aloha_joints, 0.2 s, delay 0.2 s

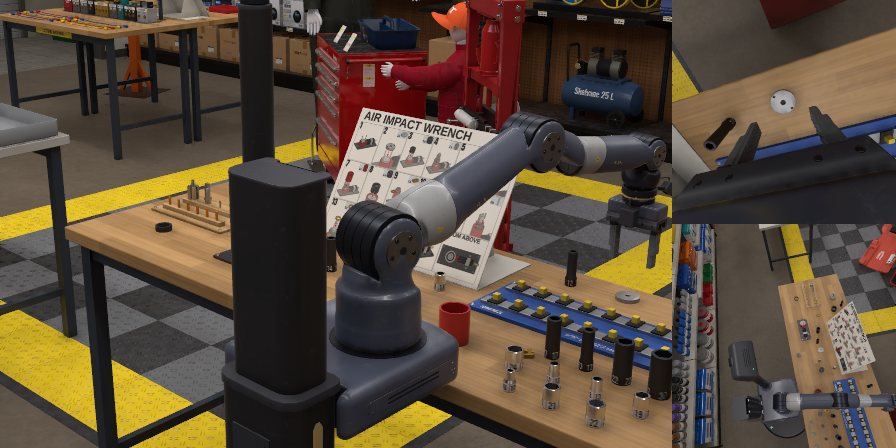R joints 9 77 20 0 83 -9, 729 -110 96, -1 0 -100, 0 -100 0, 72. Torso joints 575. Base. Camera -1085 -997 833, 68 65 -33, 69 -72 0
[0.163, 1.345, 0.347, -0.001, 1.454, -0.163, 0.65, 0.575, 0.000, 0.000, 0.000]

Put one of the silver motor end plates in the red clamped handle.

[0.165, 1.437, 0.329, -0.002, 1.374, -0.165, 0.65, 0.575, 0.000, 0.000, 0.000]
